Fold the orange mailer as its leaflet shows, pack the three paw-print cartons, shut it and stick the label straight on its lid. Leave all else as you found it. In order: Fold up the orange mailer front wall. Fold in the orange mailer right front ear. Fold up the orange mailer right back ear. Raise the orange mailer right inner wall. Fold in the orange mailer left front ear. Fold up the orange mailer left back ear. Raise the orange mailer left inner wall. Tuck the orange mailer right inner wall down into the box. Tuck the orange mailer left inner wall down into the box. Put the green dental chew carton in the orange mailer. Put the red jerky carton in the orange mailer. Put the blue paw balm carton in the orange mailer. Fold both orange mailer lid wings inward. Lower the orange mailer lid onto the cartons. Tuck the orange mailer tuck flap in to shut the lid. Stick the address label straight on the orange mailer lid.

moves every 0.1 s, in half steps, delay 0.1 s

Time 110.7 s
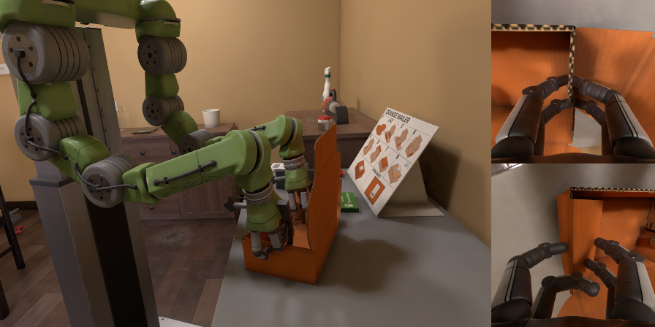C516 R511595405522595523538470588039t518486632i518540648m482524645r482522597e425551411 L537603459520598491543500590000t519502643i518488648m482495638r482508639e457556500

hold
R500508508472504497500
R503516512445508494500
R502520514435512490500t500496509m500511502
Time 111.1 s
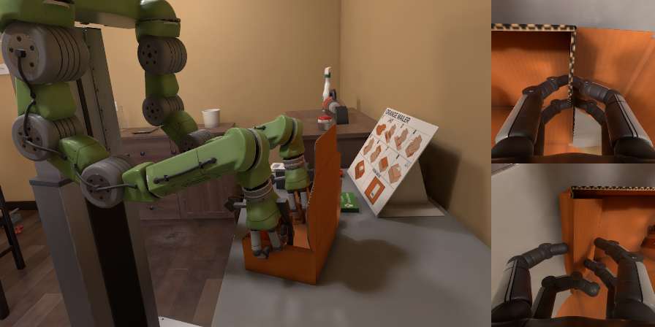C516 R511596404524597504539486591038t518487631i518540648m482523644r482522597e422552414 L537603459520598491543499590000t519502643i518488648m482495638r482508639e457556500

R501522512441514487500t500496512m500519503
R500516508460510490500t500497511m500520502
Rt500500507i500499500r500500501
Rt500504501m500498500r500500502
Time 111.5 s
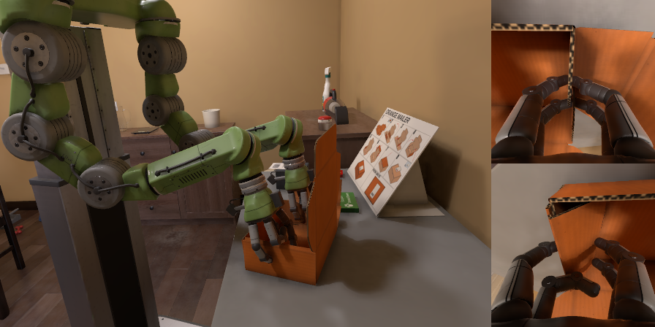C516 R512598405529592475545509589044t519481644i518541648m482541647r482522597e418555418 L537603459520598491543500590000t519502643i518488648m482495638r482508639e457556499

Rt500505498m500491500r500500503
Ri500492498m500492499
Ri500482498m500486500r500499503
Ri500483499m500481496r500498503
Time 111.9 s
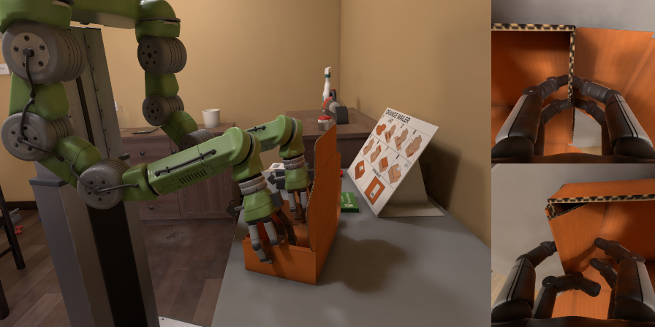C516 R512598405530592475545510589038t519483644i518537647m482533647r482523597e418555418 L537603459520598491543500590000t519502643i518488648m482495638r482508639e457556499

Ri500489500m500481495r500497503
Ri500498500m500481494
Rt500505498i501501501m500482493r500497503
Rt500504498i500491498m500483492
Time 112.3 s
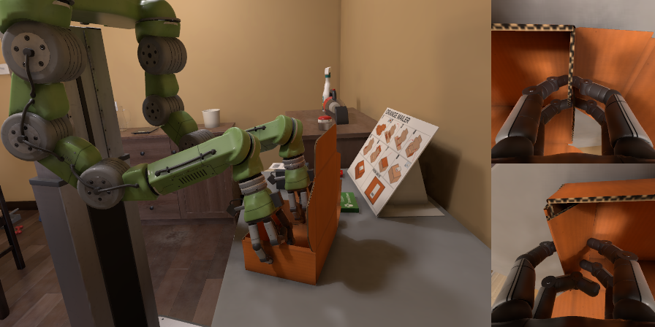C516 R512598405530592475545510589031t519482644i518529648m482517643r482522597e418555418 L537603459520598491543500590000t519502643i518488648m482495638r482508639e457556499

Rm500483491
Rm500484491
Ri500497500m500484491r500499503
hold
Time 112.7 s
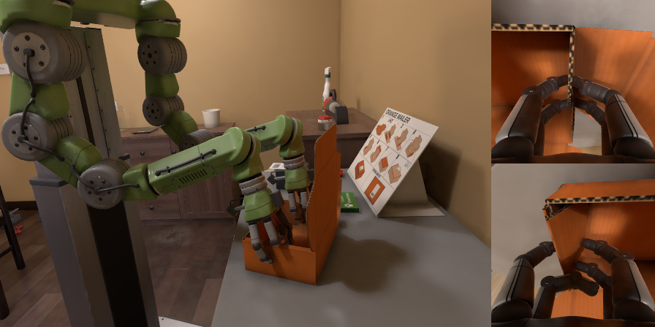C516 R512599405530592475545510589024t519481644i518521646m482509640r482521598e418555418 L537603459520598491543500590000t519502643i518488648m482495638r482508639e457556499

hold
Ri500491500m500490499r500501499
Ri500482493m500484491r500502498
Ri500482493m500484490r500503497
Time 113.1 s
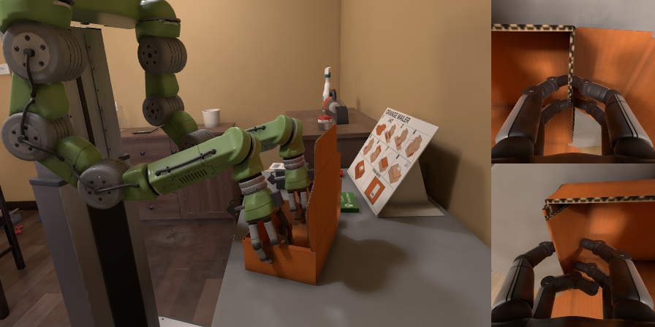C516 R512598406530592475544510589020t519481644i518517646m482508640r482521598e418555418 L537603459520597491543500590000t519502643i518488648m482495638r482508639e457556499

Ri500482492r500501499
Ri500483491m500487491
Ri500483491m500488492r500499501
R497502495500502500500t500507498i500484492m500489494
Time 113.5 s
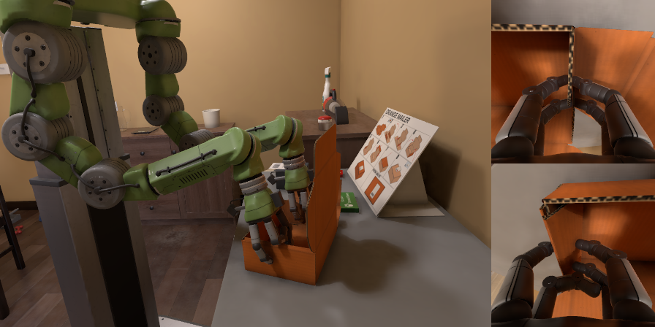C516 R512599406529592475545510589015t519479645i518510643m482505637r482523597e418555418 L537603459520597491543500590000t519502643i518488648m482494638r482508639e457556500

hold
hold
Ri500483491m500486492
Rt500507498m500485490
hold
